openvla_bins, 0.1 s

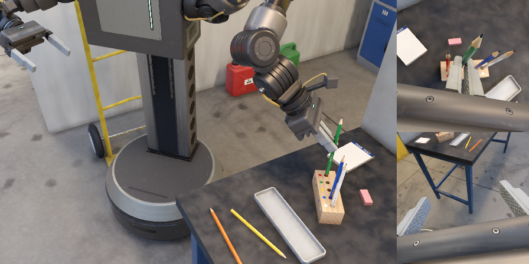R -396 -196 1048, 78 62 -11, -49 48 -73, 110. L 299 28 886, 66 70 29, -34 62 -71, 6. Camera 769, -1 -76 -65

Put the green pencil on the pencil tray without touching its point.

128 128 128 128 128 128 255 126 127 128 128 128 128 0
